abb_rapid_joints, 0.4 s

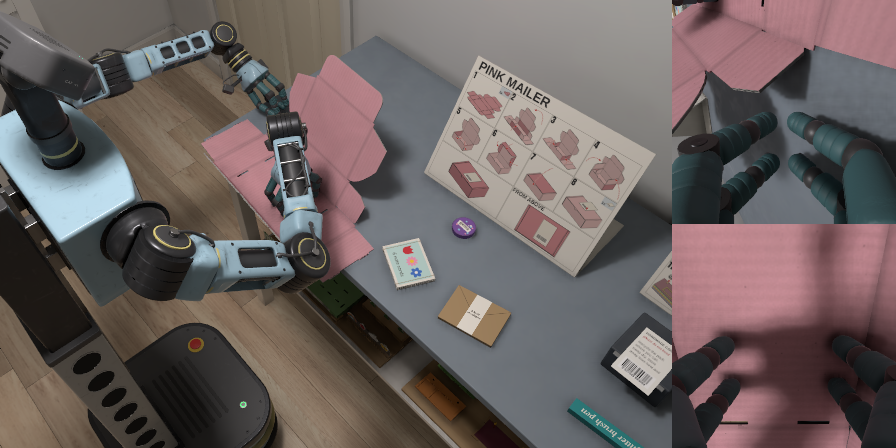R joints 50 15 -62 90 50 -102 63, 455 -33 817, 0 0 -100, 100 -5 0, 71, tips 19 -44 131, 19 43 131, -19 44 131, -19 -44 131. L joints 52 37 -49 50 110 -74 -86, 599 215 838, 15 -77 -62, -12 60 -79, 6, tips 19 10 131, 19 -13 131, -19 -11 131, -19 11 131. Torso joints 666. Base. Camera -56 -857 1981, 36 48 -80, 76 -65 -4
T_ROB_R: MoveAbsJ [49.9,15.4,-61.7,90.2,50.4,-102.2,63.5], vmax, fine, tool0;
T_ROB_R: g_MoveTo 71.2;
T_ROB_R: Set_thumb [19.0,-43.9,130.7];
T_ROB_R: Set_index [18.6,43.4,131.1];
T_ROB_R: Set_middle [-18.6,43.6,131.0];
T_ROB_R: Set_ring [-18.6,-43.8,130.8];
T_ROB_L: MoveAbsJ [52.4,37.0,-48.9,50.0,110.1,-73.8,-86.4], vmax, fine, tool0;
T_ROB_L: g_MoveTo 6.4;
T_ROB_L: Set_thumb [18.6,9.9,131.4];
T_ROB_L: Set_index [18.6,-12.7,131.2];
T_ROB_L: Set_middle [-18.6,-11.1,131.4];
T_ROB_L: Set_ring [-18.6,11.4,131.2];
Set_torso [665.7];
Set_base [0.0,0.0,0.0];

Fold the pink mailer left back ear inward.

T_ROB_R: MoveAbsJ [49.6,15.2,-62.1,89.4,50.0,-101.4,63.2], vmax, fine, tool0;
T_ROB_R: g_MoveTo 71.6;
T_ROB_R: Set_thumb [18.9,-44.0,130.7];
T_ROB_R: Set_index [18.6,43.8,131.2];
T_ROB_R: Set_middle [-18.6,44.1,131.1];
T_ROB_R: Set_ring [-18.6,-44.0,131.0];
T_ROB_L: MoveAbsJ [51.9,34.0,-52.1,53.2,109.2,-68.2,-82.5], vmax, fine, tool0;
T_ROB_L: g_MoveTo 4.2;
T_ROB_L: Set_thumb [18.6,9.4,130.4];
T_ROB_L: Set_index [18.6,-10.3,131.2];
T_ROB_L: Set_middle [-18.6,-10.1,131.0];
T_ROB_L: Set_ring [-18.6,10.4,130.8];
Set_torso [664.4];
Set_base [0.1,-0.1,0.0];
